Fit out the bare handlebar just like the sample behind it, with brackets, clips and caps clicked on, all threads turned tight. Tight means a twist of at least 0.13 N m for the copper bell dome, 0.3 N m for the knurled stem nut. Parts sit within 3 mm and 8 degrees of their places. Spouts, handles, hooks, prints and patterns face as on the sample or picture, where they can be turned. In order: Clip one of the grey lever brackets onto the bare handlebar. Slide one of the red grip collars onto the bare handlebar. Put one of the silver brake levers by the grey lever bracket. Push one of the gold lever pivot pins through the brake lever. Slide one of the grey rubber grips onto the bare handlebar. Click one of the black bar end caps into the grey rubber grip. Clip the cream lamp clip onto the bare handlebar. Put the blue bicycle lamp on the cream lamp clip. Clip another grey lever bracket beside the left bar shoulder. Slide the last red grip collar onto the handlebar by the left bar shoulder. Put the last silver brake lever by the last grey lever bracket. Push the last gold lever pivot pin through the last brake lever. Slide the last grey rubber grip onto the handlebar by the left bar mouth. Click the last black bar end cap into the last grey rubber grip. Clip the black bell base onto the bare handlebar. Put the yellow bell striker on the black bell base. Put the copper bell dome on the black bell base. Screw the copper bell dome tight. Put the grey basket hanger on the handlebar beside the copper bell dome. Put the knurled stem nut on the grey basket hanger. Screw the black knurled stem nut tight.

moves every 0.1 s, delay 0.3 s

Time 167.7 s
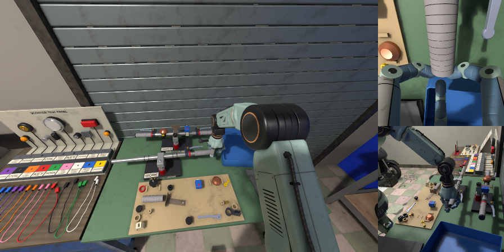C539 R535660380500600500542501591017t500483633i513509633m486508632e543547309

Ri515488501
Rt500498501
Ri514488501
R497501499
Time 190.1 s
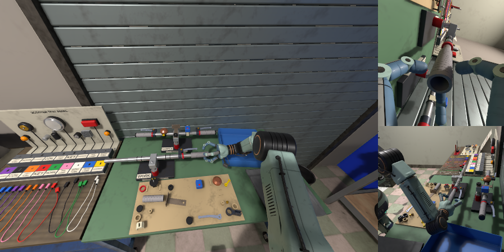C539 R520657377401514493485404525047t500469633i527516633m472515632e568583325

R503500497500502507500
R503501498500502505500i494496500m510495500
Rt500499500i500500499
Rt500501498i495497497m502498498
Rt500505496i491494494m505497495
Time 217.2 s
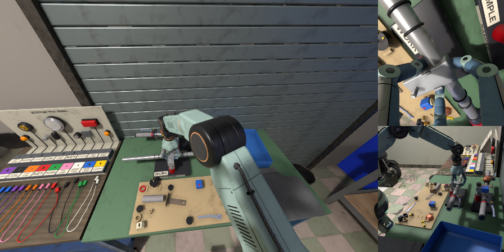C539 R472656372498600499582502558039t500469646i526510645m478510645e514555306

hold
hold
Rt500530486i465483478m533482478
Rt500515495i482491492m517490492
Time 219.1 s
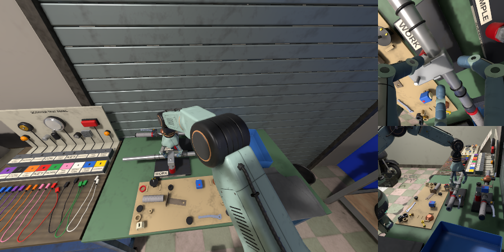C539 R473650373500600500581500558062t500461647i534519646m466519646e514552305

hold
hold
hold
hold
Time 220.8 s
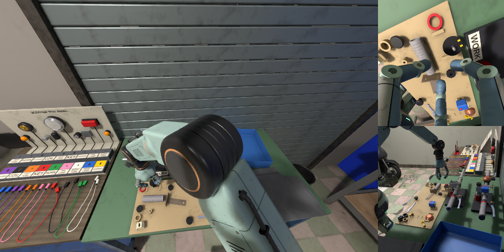C539 R448657330503600503571495570038t500472646i523514646m477514646e502542286

R487522477500498500500
R494513489
R498504497
hold
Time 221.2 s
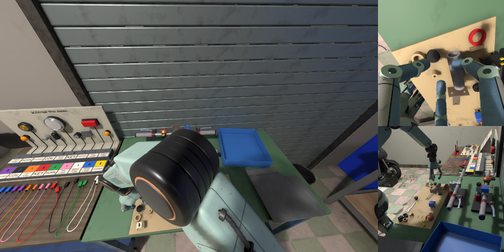C539 R437666312504600505567494574041t500471646i524515647m475515647e493545280

hold
hold
R503510502
R505519503
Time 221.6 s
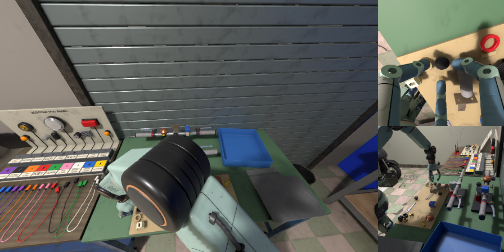C539 R435669309504600504566494575041t500471646i524515647m475515647e490547279

R503521502
R501516501
R500509500
hold
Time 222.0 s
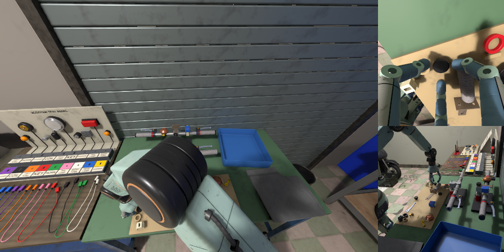C539 R437675309504600504566494575041t500471646i524515647m475515647e490549280

R500500500
hold
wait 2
Rt500505500i495497500m505497500
hold
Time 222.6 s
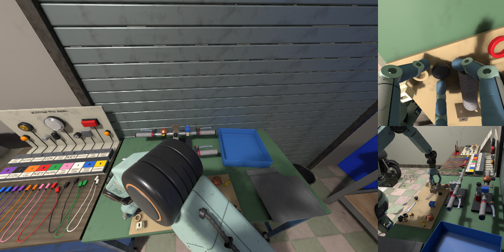C539 R437678309504600504566494575041t500471646i524515647m475515647e488552281

Ri495497500m505497500
Rt500505500i495497500m505497500
Ri495497500m505497500
Rt500499500i499499500m505497500
Rt500504498i494496497m506496497
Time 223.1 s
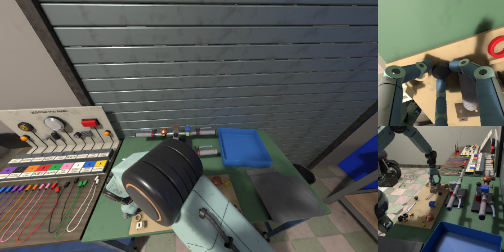C539 R437678309504600504566494575031t500476646i520512647m480512647e488552281

Rt500511495i486491492m513492492
Rt500516493i480489489m518489489
Rt500513495i484491492m514492492
R500498500
R500494500
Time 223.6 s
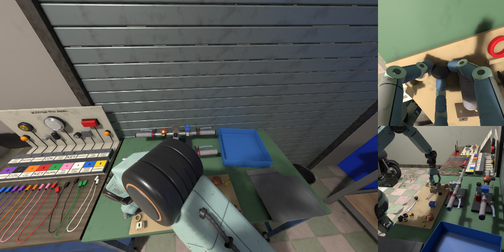C539 R437678309504600504566494575026t500477646i518510647m483510647e488552281

R500489500
R500485500
R500487500500500499500
R500493500
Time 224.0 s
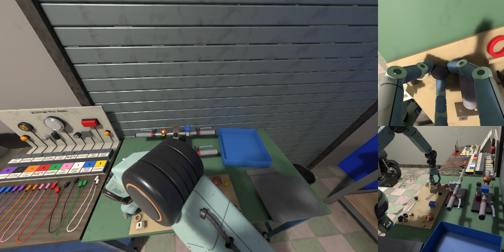C539 R437677309504600504566494575025t500478646i517510646m483510646e488551281

hold
hold
R509488503500501502500
R521477507500502504500
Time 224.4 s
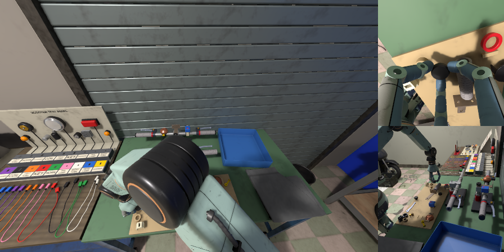C539 R437672309504600504566494575025t500478646i517510646m483510646e490548280

R539480512499504508500
R552491516498506512500
R557496519497507514500
R557498519496508515500
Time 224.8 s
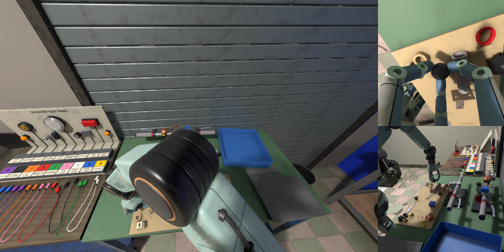C539 R441667311501600505567496574025t500478646i517510646m483510646e496543280

R553498519496508516500
R550498521496508516500
R550498524495508517500i486491493
R551497528494508519500
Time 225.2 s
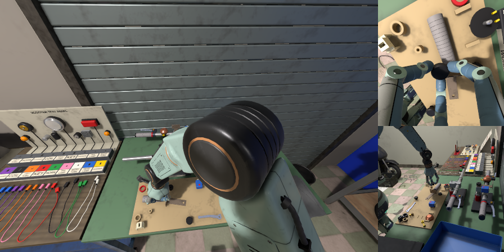C539 R464664318481598501574513566025t500478646i517510646m483510646e515533284

R552496531493509521500
R552496532492509521500
R552497532491509521500
R553497532490508522500t500514494i484489491m516490491
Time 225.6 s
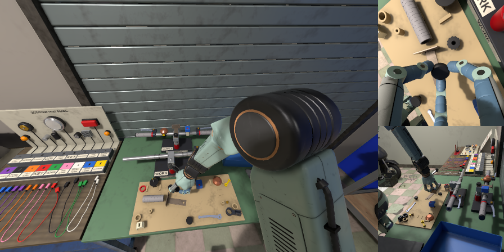C539 R486663329457590498575537555025t500478646i518510646m483510646e532531291

R553497532490507521500t500516493i482488490m518489490
R553498532489507520500t500518492i480487488m519487488
R552498531489506520500
R552498531489505519500
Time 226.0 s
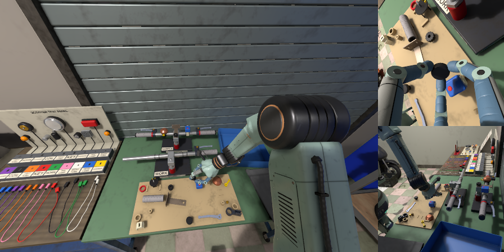C539 R508661343430571495564566539025t500478646i518510646m483510646e551540304

R553498532489503518500
R552498533489503517500
R545498536490502514500
R535497541491502513500
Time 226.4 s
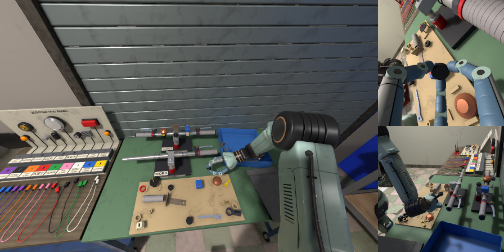C539 R531659356412546492544587521025t500478646i517510646m483510646e570558315

R517498540493501510500
R498502536496501506500
R489503525498501503500
R492502511
